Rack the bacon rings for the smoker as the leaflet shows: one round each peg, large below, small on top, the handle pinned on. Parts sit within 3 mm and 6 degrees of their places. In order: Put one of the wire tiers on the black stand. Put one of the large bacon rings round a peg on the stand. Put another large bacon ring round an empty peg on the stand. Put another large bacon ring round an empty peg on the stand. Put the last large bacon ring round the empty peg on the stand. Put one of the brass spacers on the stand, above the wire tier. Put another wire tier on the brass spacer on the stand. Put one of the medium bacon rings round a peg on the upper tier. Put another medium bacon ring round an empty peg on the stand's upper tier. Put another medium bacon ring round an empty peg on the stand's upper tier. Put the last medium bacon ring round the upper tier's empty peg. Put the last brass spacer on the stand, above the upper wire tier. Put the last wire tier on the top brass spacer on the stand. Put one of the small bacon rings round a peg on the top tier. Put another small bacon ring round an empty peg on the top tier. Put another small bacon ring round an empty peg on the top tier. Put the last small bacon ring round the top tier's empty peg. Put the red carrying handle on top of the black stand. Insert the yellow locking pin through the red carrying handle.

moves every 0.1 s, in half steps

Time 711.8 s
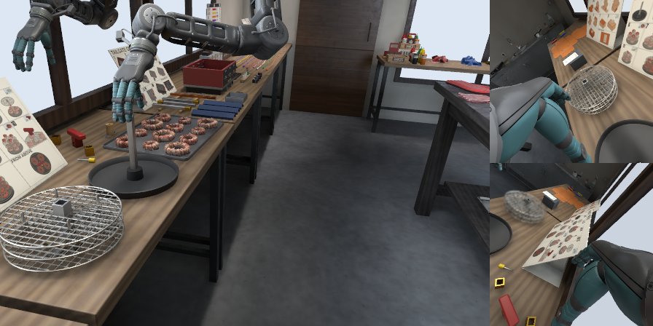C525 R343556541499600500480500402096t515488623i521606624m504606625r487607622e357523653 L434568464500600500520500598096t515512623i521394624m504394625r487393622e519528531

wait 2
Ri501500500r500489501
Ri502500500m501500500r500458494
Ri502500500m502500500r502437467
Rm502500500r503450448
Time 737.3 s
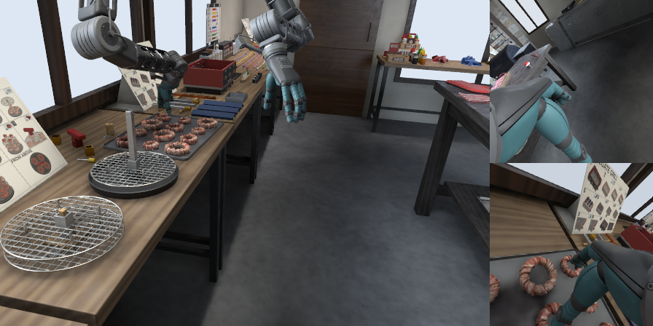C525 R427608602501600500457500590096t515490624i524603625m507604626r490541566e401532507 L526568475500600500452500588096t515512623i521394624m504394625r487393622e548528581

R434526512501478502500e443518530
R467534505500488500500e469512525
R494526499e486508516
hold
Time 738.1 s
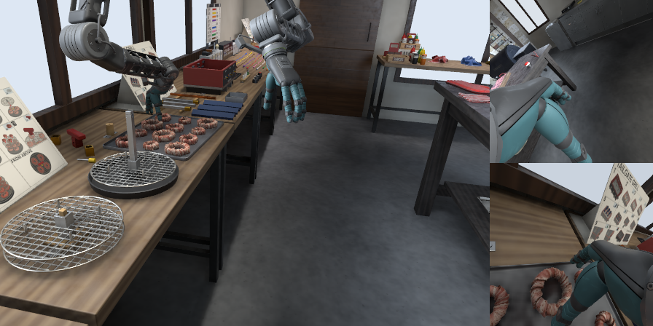C525 R416614603500600500445500584096t515490624i524603625m507604626r490541566e392534512 L526568475500600500452500588096t515512623i521394624m504394625r487393622e548528581

R491516489
R484532479
R484542479
R493538490e489506512
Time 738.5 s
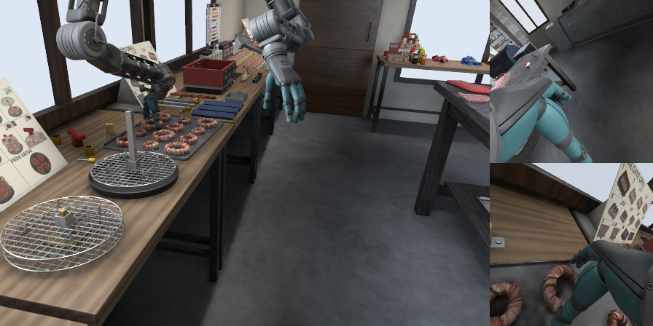C525 R413620600500600500445500584096t515490624i524603625m507604626r490541566e391534512 L526568475500600500452500588096t515512623i521394624m504394625r487393622e548528581

R499524498501500502500e490506514
R498510501
hold
hold
Rt500508501i500495500m500495500
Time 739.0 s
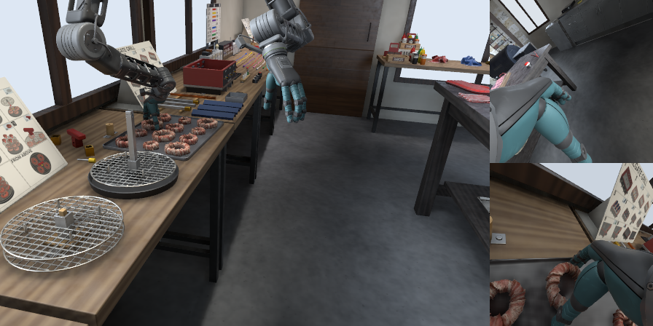C525 R413623600500600500445499584096t515490624i524603625m507604626r490541566e389535514 L526568475500600500452500588096t515512623i521394624m504394625r487393622e548528581

Rt500514501i500489500m500489500
Ri500489500m500489500
Rt500504500i500489500m500489500
Rt500501500i500499500m499500500
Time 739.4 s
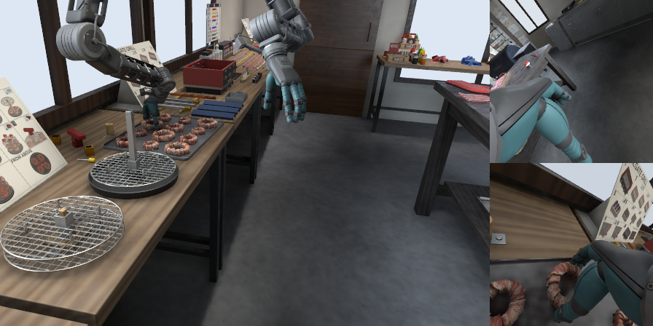C525 R413622600500600500445500584080t515498624i524594625m507593626r490541566e389535514 L526568475500600500452500588096t515512623i521394624m504394625r487393622e548528581

Rt500509501i500498501m500499500r500500499
Rt500517502i499497501m500499500r500500497
Rt500517501i499493501m500495500
R500496500t501514501i499491501m500493500r500500497
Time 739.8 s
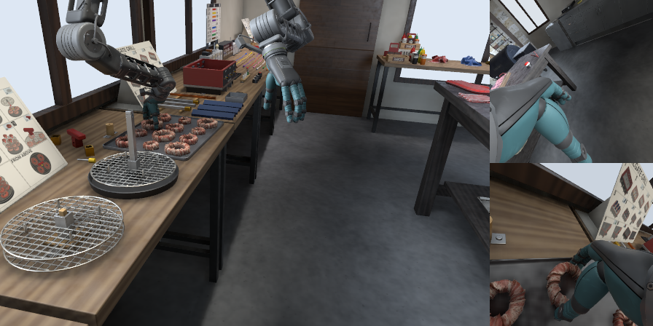C525 R413622600500600500445500584078t515502625i524595626m506594626r490541563e389535514 L526568475500600500452500588096t515512623i521394624m504394625r487393622e548528581

R500476500r500500497
R501452494
R504432481r500500497
R511426457
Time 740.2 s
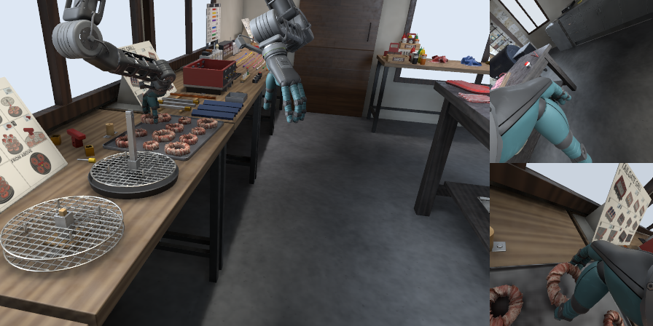C525 R414614599500600500445500584076t515502625i524594626m506593626r490541560e388532510 L526568475500600500452500588096t515512623i521394624m504394625r487393622e548528581

R516442430r500501497
R524464408
R526478397
R528480396t500513500r500501499
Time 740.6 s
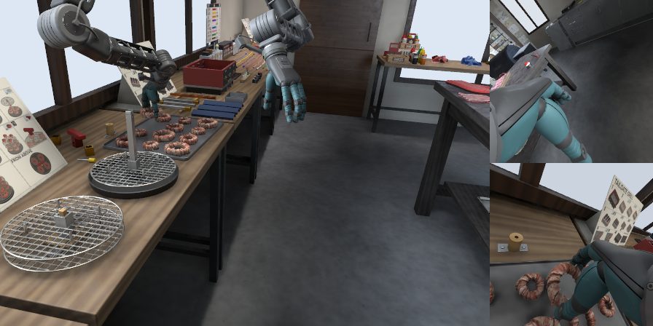C525 R418605582500600500445500584076t515502625i524594626m506593626r490542557e385523499 L526568475500600500452500588096t515512623i521394624m504394625r487393622e548528582

R526480397
R528480396
R528480396
R527480399
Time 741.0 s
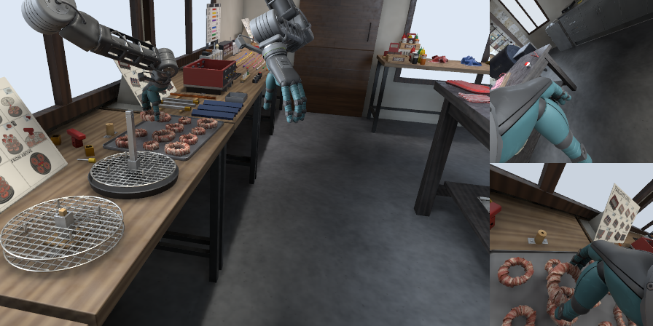C525 R424600560500600501445499584076t515502625i524594626m506593626r490542557e381512490 L526568475500600500452500588096t515512623i521394624m504394625r487393622e548528582

R527480399
R528480396
R528480396
R528480396
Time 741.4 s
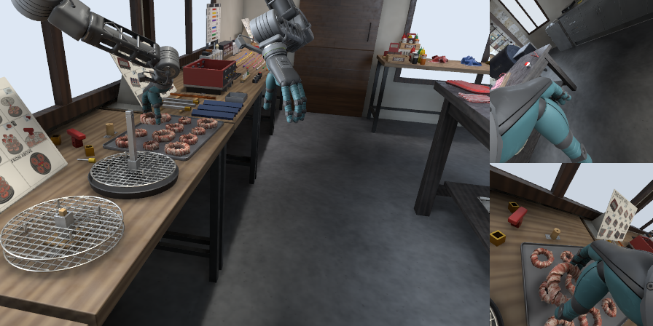C525 R429596539500600501445499584076t515502625i524594626m506593626r490542557e379503485 L526568475500600500452500588096t515512623i521394624m504394625r487393622e548528582

R527478399e501464480
R528478396497500499500e505466482
R528480396e506470484
R527480399e510476486
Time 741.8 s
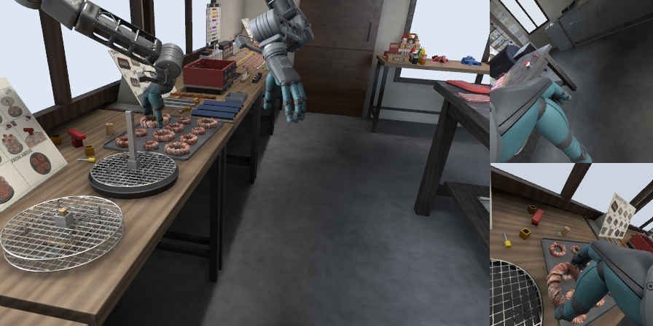C525 R435591518500600500445500584076t515502625i524594626m506593626r490542557e379497482 L526568475500600500452500588096t515512623i521394624m504394625r487393622e548528581

R528480400e516480487
R526484407e517484489
R517502431
R510518460
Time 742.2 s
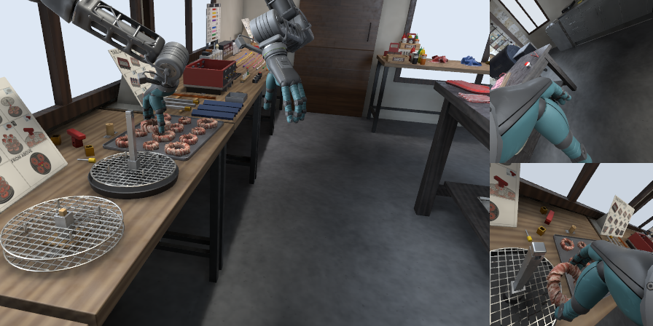C525 R440589499500600500445500584076t515502625i524594626m506593626r490542557e383494480 L526568475500600500452500588096t515512623i521394624m504394625r487393622e548528581

R505518485
hold
hold
hold
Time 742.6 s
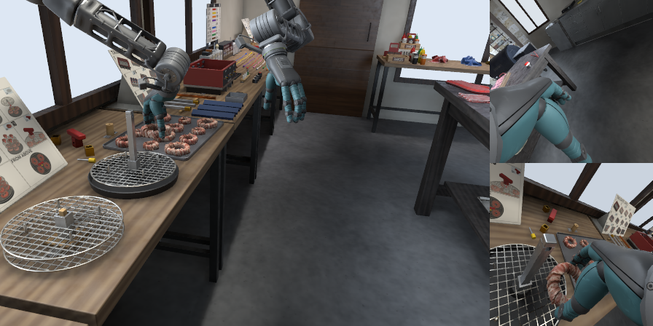C525 R440591497500600500445500584076t515502625i524594626m506593626r490542557e384495480 L526568475500600500452500588096t515512623i521394624m504394625r487393622e548528581

R501514497
R502530496
R502546496
R502554499
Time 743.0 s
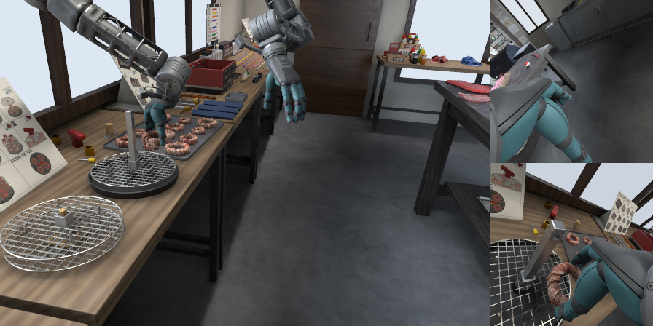C525 R441598496500600500445500584076t515502625i524594626m506593626r490542557e386498481 L526568475500600500452500588096t515512623i521394624m504394625r487393622e548528581

R500548500
R501536502
R500518500
hold
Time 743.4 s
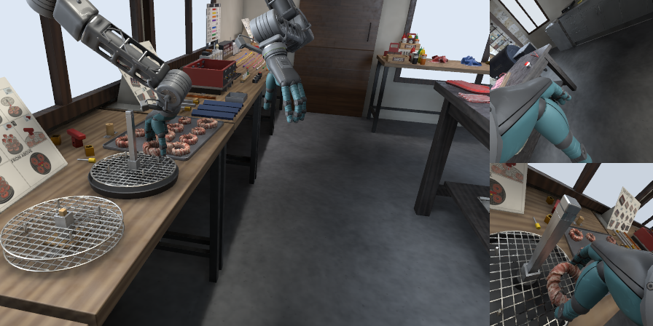C525 R441604496500600500445500584076t515502625i524594626m506593626r490542557e389502482 L526568475500600500452500588096t515512623i521394624m504394625r487393622e548528581

hold
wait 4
R501500497
hold
hold
